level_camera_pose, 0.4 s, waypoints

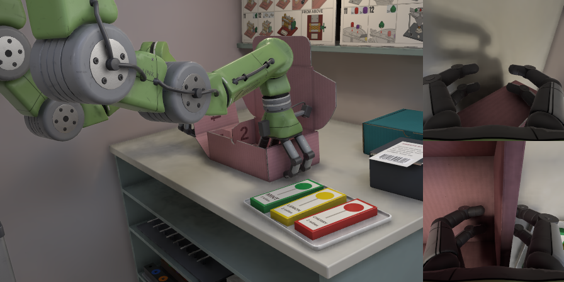R 122 393 979, 6 100 0, 56 -3 -83, 26, tips 18 -21 130, 18 21 131, -18 21 131, -18 -20 129. L -39 341 1262, 47 84 28, 75 -55 37, 46, tips 18 31 131, 18 -31 131, -18 -31 131, -18 31 131. Base. Camera 1273, -3 29 96, 99 12 0
R530598495506600500556497417026t500500500i500500500m500500500r500500500 L490585566547584528575445537046t500500500i500500500m500500500r500500500 B500500500

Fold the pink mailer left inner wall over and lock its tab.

R530602494507600498556494417027t500499501m500500499r500484510 L500582553549583525576445534046m500500499r500500501
